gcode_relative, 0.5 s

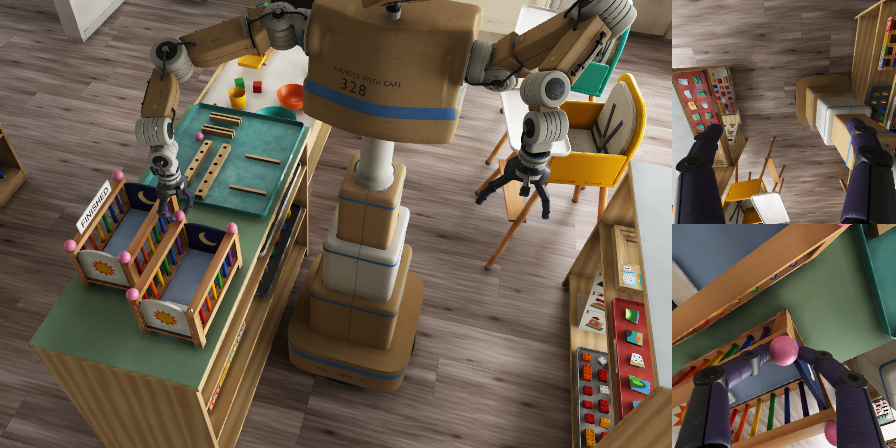R 349 -494 189, 0 0 -100, -86 50 0, 25, tips 0 -21 145, 0 20 146. L 325 373 484, 0 0 -100, 0 -100 0, 126, tips 0 75 146, 0 -74 147. Base. Camera 1294 194 1439, -63 -15 -76, -27 96 4

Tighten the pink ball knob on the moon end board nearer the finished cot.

T1 G91 G1 X0.6 Y-0.2 Z-0.3 A0.0 B-0.2 C-64.2 S9.8
T1 M100 (index) 0.0 2.1 1.0
